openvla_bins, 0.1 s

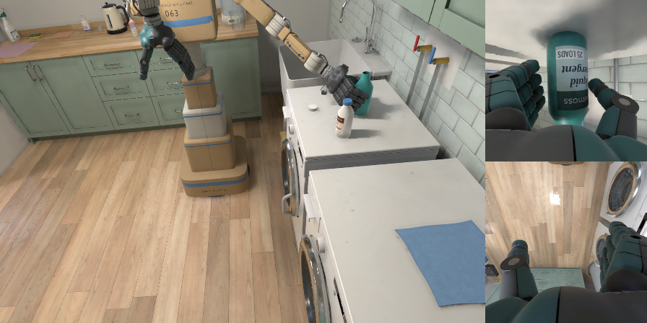R -294 -349 1171, 9 75 66, 100 -8 -4, 156, tips 0 -96 181, 43 93 184, 14 93 184, -14 93 184, -43 93 184. L 552 -310 1401, 81 58 -7, 50 -62 61, 96, tips 0 60 180, 43 -62 184, 14 -62 184, -14 -62 184, -43 -62 184. Camera 1683, -10 -75 -66

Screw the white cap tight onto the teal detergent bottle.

128 128 128 128 128 128 255 128 128 128 128 128 128 128 128 128 128 128 128 128 128 128 128 128 128 128 128 128 152 128 136 128 128 126 128 128 126 128 128 126 128 128 126 128
